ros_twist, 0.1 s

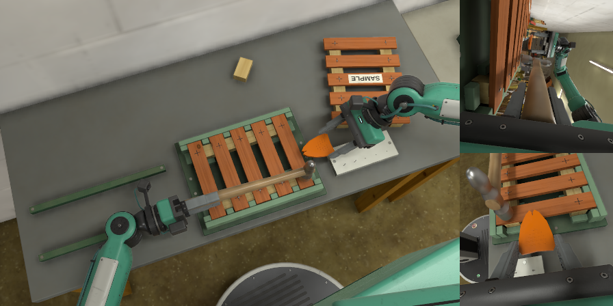R 432 -257 78, 9 65 -75, 99 -14 0, 55. L 426 54 95, -13 -99 1, 0 1 100, 33. Base. Camera 198 132 1060, 30 -16 -94, -45 -89 0

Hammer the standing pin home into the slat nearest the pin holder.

right_twist: {linear: {x: -0.004, y: -0.002, z: 0.002}, angular: {x: 0.00, y: 0.00, z: 0.00}}
right_gripper: {position: 0.045}
left_twist: {linear: {x: -0.004, y: -0.007, z: 0.000}, angular: {x: 0.00, y: 0.00, z: 0.00}}
left_gripper: {position: 0.000}
cmd_vel: {linear: {x: 0.000, y: 0.000}, angular: {z: 0.00}}
